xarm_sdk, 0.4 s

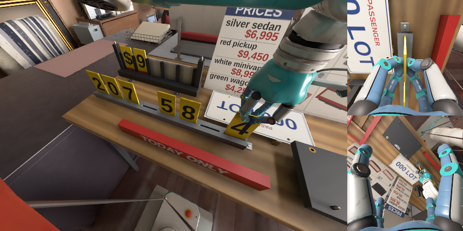R 329 -300 495, 0 0 -100, 0 100 0, 126, tips 0 -73 123, 72 0 123, 0 72 123, -72 0 123. L 374 -62 114, 0 1 -100, -70 -72 -1, 4, tips 0 8 123, 8 0 123, 0 -9 123, -8 0 122. Base. Head 24 50. Camera 146 31 322, 59 26 -77, 41 -91 0
right.set_servo_cartesian([329.1, -299.8, 495.5, 180.0, -0.1, -180.0])
right.set_gripper_position(850)
right.move_thumb(0.0, -72.6, 123.2)
right.move_index(72.4, 0.0, 123.3)
right.move_middle(0.0, 72.4, 123.3)
right.move_ring(-72.4, 0.0, 123.3)
left.set_servo_cartesian([373.6, -61.9, 114.2, -179.7, 0.1, -44.3])
left.set_gripper_position(24)
left.move_thumb(0.0, 8.3, 122.6)
left.move_index(8.4, 0.0, 122.6)
left.move_middle(0.0, -8.6, 122.6)
left.move_ring(-8.3, 0.0, 122.3)
base.move(0.0, 0.0, 0.0)
head.move(24.0, 50.0)

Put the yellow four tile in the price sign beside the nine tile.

right.set_servo_cartesian([329.1, -299.7, 495.5, 180.0, 0.0, -180.0])
left.set_servo_cartesian([390.7, -58.0, 193.0, -179.7, 0.2, -44.3])
left.set_gripper_position(0)
left.move_thumb(0.0, -4.1, 114.4)
left.move_index(-10.4, 0.0, 110.8)
left.move_middle(0.0, 10.0, 110.5)
left.move_ring(9.2, 0.0, 110.4)
base.move(0.1, 0.0, 0.0)
